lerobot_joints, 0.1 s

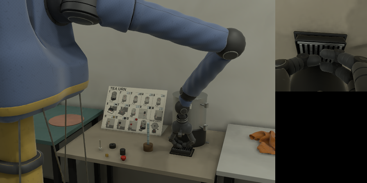R joints 69 49 -115 92 -33 -21 26, 746 -353 38, 29 9 -95, -15 99 4, 0, tips 0 -13 159, 15 8 160, -15 8 160. Torso joints 923. Base. Camera -774 -906 779, 85 46 -26, 48 -88 -1
{"j1.pos": 69.5, "j2.pos": 49.4, "j3.pos": -114.6, "j4.pos": 91.6, "j5.pos": -32.7, "j6.pos": -20.8, "j7.pos": 26.3, "grip.pos": 0, "thumb_x.pos": 0.0, "thumb_y.pos": -12.7, "thumb_z.pos": 158.6, "index_x.pos": 15.2, "index_y.pos": 8.4, "index_z.pos": 160.3, "middle_x.pos": -15.2, "middle_y.pos": 8.3, "middle_z.pos": 160.2, "t1.pos": 923.0, "forward.pos": 0.0, "left.pos": 0.0, "turn_left.pos": 0.0}

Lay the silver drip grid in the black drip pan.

{"j1.pos": 69.2, "j2.pos": 49.2, "j3.pos": -114.5, "j4.pos": 91.1, "j5.pos": -32.4, "j6.pos": -20.8, "j7.pos": 26.1, "grip.pos": 0, "thumb_x.pos": 0.0, "thumb_y.pos": -5.9, "thumb_z.pos": 155.1, "index_x.pos": 15.2, "index_y.pos": 1.5, "index_z.pos": 155.5, "middle_x.pos": -15.2, "middle_y.pos": 1.5, "middle_z.pos": 155.5, "t1.pos": 923.0, "forward.pos": 0.1, "left.pos": 0.0, "turn_left.pos": 0.0}
